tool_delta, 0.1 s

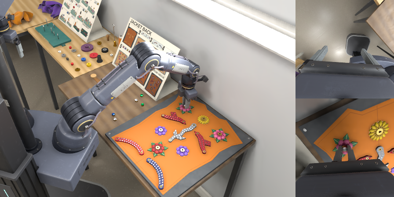R 191 1046 1095, 0 100 0, 39 0 -92, 16. L -666 826 1230, 0 100 0, 96 0 -29, 110. Base. Camera 1086, 0 68 74, 100 0 0

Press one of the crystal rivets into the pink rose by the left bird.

R500500497500500500510 L500500500500500500500 B500500500
